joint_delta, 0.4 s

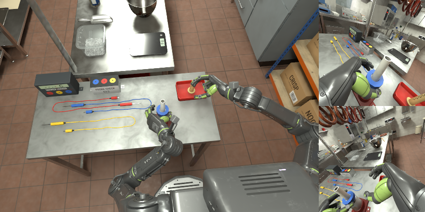R joints 55 44 -53 117 -126 49 -93, 497 -22 233, 1 83 -56, 100 -1 1, 47, tips 15 16 124, 24 77 125, 6 77 125, -10 40 66, -21 39 60. L joints 18 23 -45 134 -27 -99 122, 459 131 136, 73 -36 -58, -44 -90 0, 67, tips 15 -6 124, 23 -88 125, 6 -88 126, -10 -40 66, -22 -39 60. Torso joints 453. Base. Camera 66 168 995, 44 -3 -90, -10 -99 -1

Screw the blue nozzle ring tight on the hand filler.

R500500500501499500501501t500500500i500501500m500500500r500500500l500500500 L511381474432342392498501i500500500r500500500l501500500 B500500500
